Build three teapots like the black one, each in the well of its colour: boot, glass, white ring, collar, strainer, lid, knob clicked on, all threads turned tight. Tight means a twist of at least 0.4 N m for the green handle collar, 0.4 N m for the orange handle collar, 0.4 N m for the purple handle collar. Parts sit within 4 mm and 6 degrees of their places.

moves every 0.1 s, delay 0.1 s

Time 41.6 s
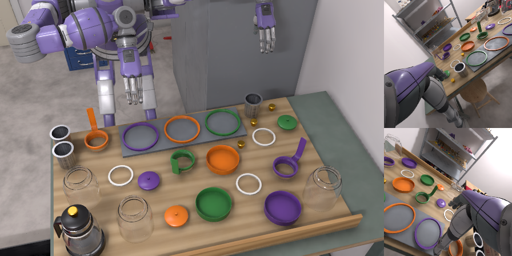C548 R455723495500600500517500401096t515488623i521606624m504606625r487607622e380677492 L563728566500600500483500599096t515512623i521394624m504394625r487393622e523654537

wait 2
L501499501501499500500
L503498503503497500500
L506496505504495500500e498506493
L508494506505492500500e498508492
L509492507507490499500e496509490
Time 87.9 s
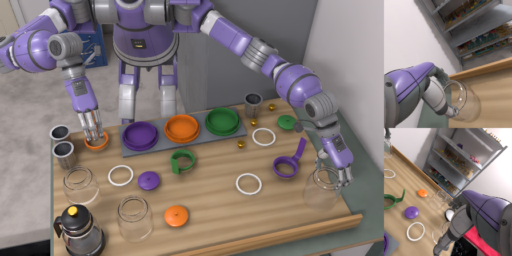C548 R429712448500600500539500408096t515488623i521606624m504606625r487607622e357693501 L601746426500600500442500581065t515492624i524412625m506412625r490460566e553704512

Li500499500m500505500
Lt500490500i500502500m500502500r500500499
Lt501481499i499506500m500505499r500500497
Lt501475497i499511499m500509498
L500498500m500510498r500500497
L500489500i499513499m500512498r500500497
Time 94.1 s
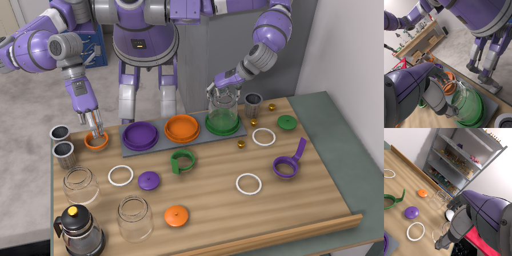C548 R429712448500600500539500408086t515497624i524596625m506599625r490540566e357694500 L527743505500600500599500489065t515492624i524412625m506413625r490458556e573678566

Rt500495499i500503500r500500501 Lt500511500i500491500m500491500r500502506
Rr500500501 Lt500508500i500494500r500502507
Lr500501506
hold
hold
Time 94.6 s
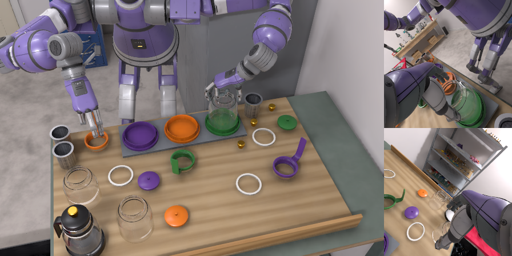C548 R429712448500600500539500408085t515497624i524597626m506597625r490540566e357694500 L527743505500600500599500489085t515503624i524403625m506403625r490460564e573678566

R498503496500498500500 L500494500
R494509490500496500500 L500483500r500500501
R488515483500491500500 L498475491500495500500
R483521476500486500500 L496472476500488500500
R481525471500483500500 L495476462500481500500
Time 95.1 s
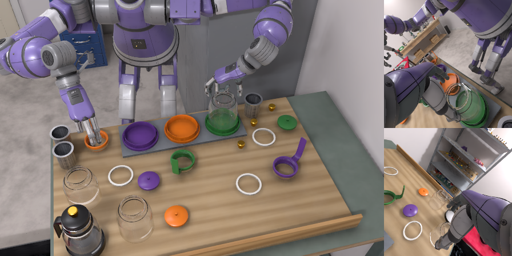C548 R426717443500600500549500413085t515497624i524597626m506597625r490540566e356696501 L527735502500600499600500494086t515504624i524403625m506403625r490460566e573678567

R481527469500481500500 L494482454500476500500
R482527470500481500500 L493486451500473500500
R484528474500483500500 L493488451500472500500
R487527481499487500500 L493488451500471500500e495530466
R493523489499493500500 L493488452500472500500
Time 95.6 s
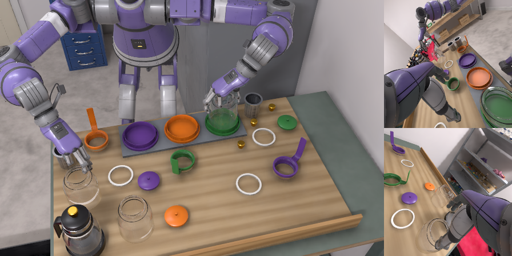C548 R416732428500600501574501433085t515497624i524597626m506597625r490540566e357703501 L524725477500600500591500541086t515504624i524403625m506403625r490460566e573692552

R496516495499497500500 L493487451499472500500
L493489452499474499500
L493489457499479499500
R500500500 L495491466499485499500
L497495478499491499500
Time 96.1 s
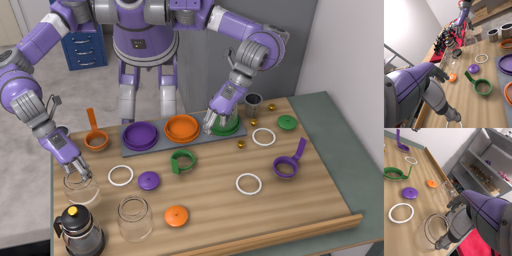C548 R415737425500600500577500437085t515497624i524597626m506597625r490540566e359706501 L520719452499600501564500577086t515504624i524403625m506403625r490460566e566703531

L499499491
hold
hold
L500500500500500500500
R500505500
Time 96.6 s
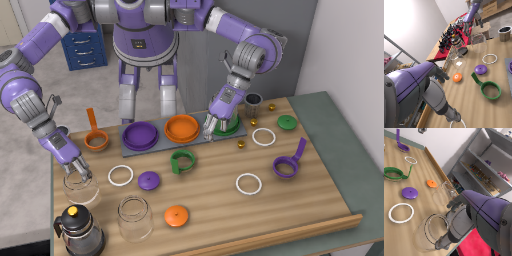C548 R415737425500600500577500436085t515497624i524597626m506597625r490540566e359706501 L519718448500600500560500580086t515504624i524403625m506403625r490460566e563704526

R499515500501499501500
R499520501
R500518500
R500512500
R500506500
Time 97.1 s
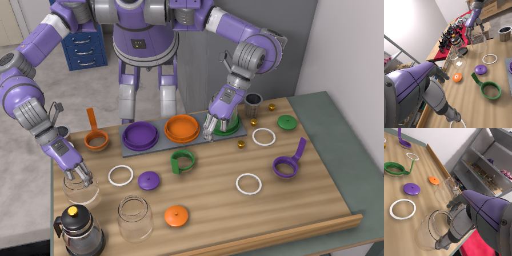C548 R414744426499600501578501437085t515497624i524597626m506597625r490540566e359709502 L519718448500600500560500580086t515504624i524403625m506403625r490460566e563704526

hold
hold
Rt500505500i500496500m500495500
hold
Rt500505500i500497500m500495500
Rt500505500i500497500m500495500
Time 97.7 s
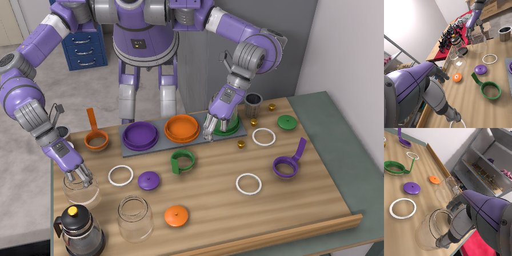C548 R414746426499600501578501437076t515501624i523593626m506592625r490540566e359710502 L519718448500600500560500580086t515504624i524403625m506403625r490460566e563704526

Rt500505500i500497500m500495500
Rt500505500i500497500m500495500
Rt500504500i500497500m500495500
Rt500504500i500497500m500495500
Rt500499500i500497500m501500500
Ri500496500m500501500
hold
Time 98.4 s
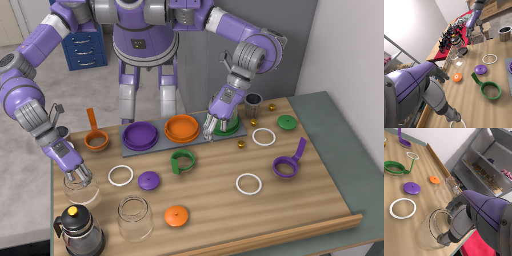C548 R414746426499600501578501437065t515507624i523587626m506585625r490540566e359710502 L519718448500600500560500580086t515504624i524403625m506403625r490460566e563704526

Ri500496500
Rt500505500i500499500m500497500
Rt500514500i500495500m500493499r500500497
Rt501522498i499491499m500490498
Rt501522498i499490499m500490498r500500497
R501494501t501523497i499488499m500488498r500500497e498494500
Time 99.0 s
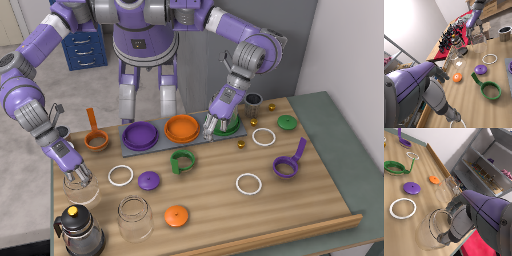C548 R414746426499600501578501437061t515509625i524585625m506584625r490540564e359710502 L519718448500600500560500580086t515504624i524403625m506403625r490460566e563704526

R501482502500499500500r500500497
R506474511499496500500r500500497
R516476527500492500500r500501497
R524482538500488500500
R528488544500486499500r500501498
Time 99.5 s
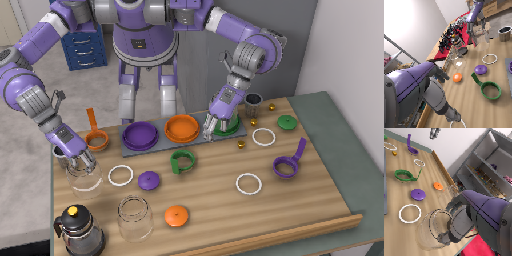C548 R419736433499600500583501444060t515509624i524585625m506584625r490541559e357706502 L519718448500600500560500580086t515504624i524403625m506403625r490460566e563704526

R529492546501484500500
R529493546501483500500r500501498e497499502
R529493545500483500500
R529493547500482500500
R529494546501483500500
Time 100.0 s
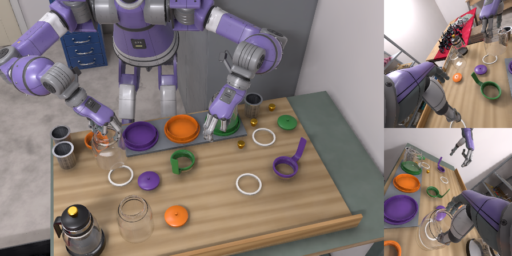C548 R435732458499600499596501471060t515509624i524585625m506584625r490542556e355707504 L519718448500600500560500580086t515504624i524403625m506403625r490460566e563704526

R530494547501483499500
R528495545501484499500
R527496543501486500500e512500492
R523502536501489500500e512500493
R516510524500493500500
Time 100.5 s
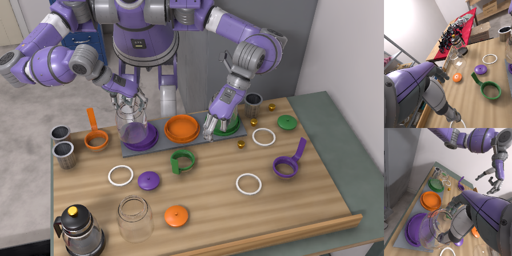C548 R450730483499600499600501501060t515509624i524585625m506584625r490542556e360708501 L519718448500600500560500580086t515504624i524403625m506403625r490460566e563704526

R508512513500496500500
R502507505
hold
R500499499
hold
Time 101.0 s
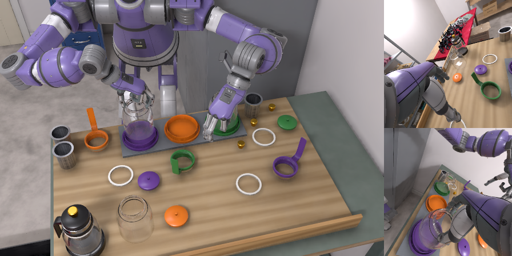C548 R453734488499600499600501506060t515509624i524585625m506584625r490542556e362710500 L519718448500600500560500580086t515504624i524403625m506403625r490460566e563704526

R500501499501500500500
R500506499
R501509499
R500510499
R500509500t502522497r500501500
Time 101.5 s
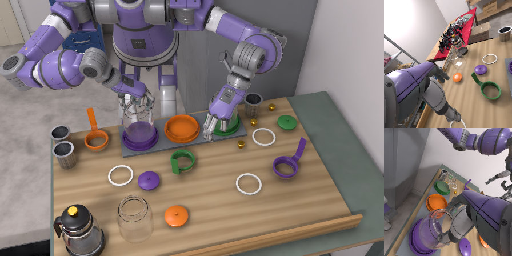C548 R454737487499600500600501506060t515509624i524585625m506584625r490542556e362711500 L519718448500600500560500580086t515504624i524403625m506403625r490460566e563704526

R500509500
R500509500
R500509500
R500507500
R500503500
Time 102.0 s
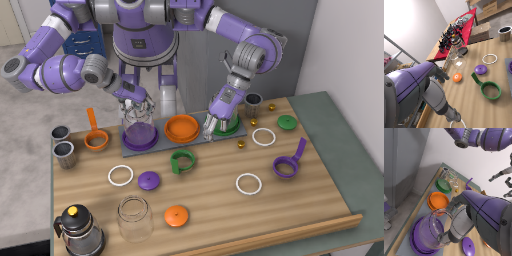C548 R453742487499600500600501506060t516509624i524585625m506584625r490543556e362714501 L519718448500600500560500580086t515504624i524403625m506403625r490460566e563704526

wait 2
R500501500t501511500i499494500m500494500
Rt499500500i500500501m500499500
Rt500499500i500501500m500501500
Rt500499500i500502500m500502500
Rt500499500i500502500m500502500
Rt500498500i500503500m500503500
Rt500492500i500507500m500508500r500498504
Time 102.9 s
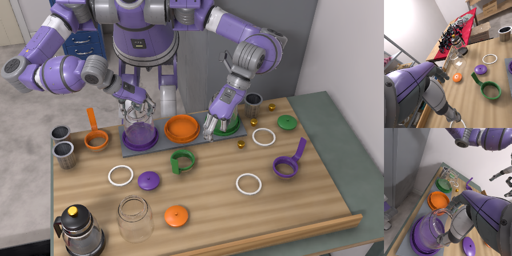C548 R453742487499600500600501506066t516506624i524588626m506587625r490543556e362715502 L519718448500600500560500580086t515504624i524403625m506403625r490460566e563704526

Rt500490500i500509500m500510500r500499505
Rm500507500r500499505
Rr500499505
R500494500r500499504 L496501497
R500483500r500499503 L488503491
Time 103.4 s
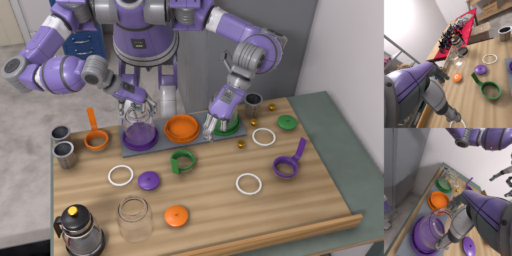C548 R453742487499600500600501506086t515496624i524597626m506597625r490541563e362715502 L519718448500600500560500580086t515504624i524403625m506403625r490460566e563704526

R492476496500503500500t500501500 L480505483
R477474490501507500500r500500501 L471506476500499500500
R464479485501511500500r500500501 L465507473
R456486482500514500500 L462508471499498500500
R454491481500516500500 L462509470
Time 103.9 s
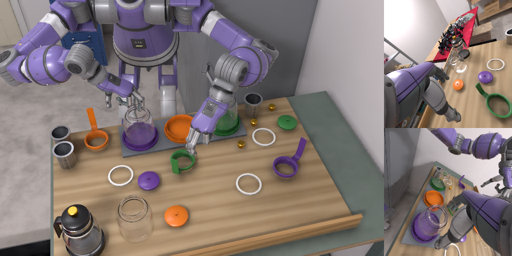C548 R442731482499600501600501493085t516497624i524597626m506597625r490540566e356709504 L505721437500600500559500581086t515504624i524403625m506403625r490460566e554706514

R453492481500517500500e467489527 L463508470500498500500
R453492480500518500500 L463508470500498500500
R453492480500519500500 L462508470
R453493481500519500500 L462509470499499500500
R453493480500519501500 L462509469499498500500
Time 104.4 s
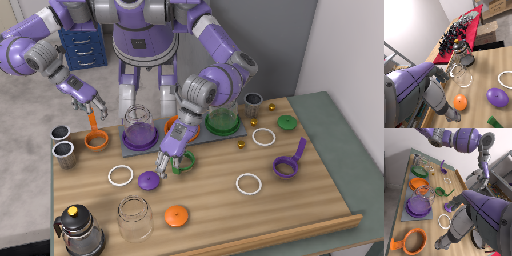C548 R417726472500600501592500461085t516497624i524597626m506597625r490540566e339704518 L485726421500600501556500583086t515504624i524403625m506403625r490460566e536707499

R453492480500519501500 L462508469499498500500e461491480
R454492481500518500500 L463508470499498500500
R453492480499518500500 L465510471
R453493481499517500500e491490516 L468512474499499500500
R454493481500516500500e493492513 L475515479
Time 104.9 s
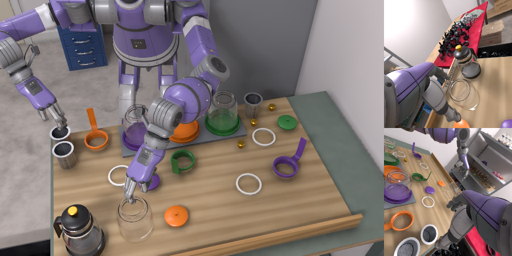C548 R391722461501600501573500431085t516497624i524597626m506597625r490540566e331700530 L464731404500600501554500584086t515504624i524403625m506403625r490460566e513703488

R456492481500515501500e495493509 L485517487499499500500
R462494484500512501500 L493516493
R471495488499508500500
R481497492499505500500 L500501499
R492499497
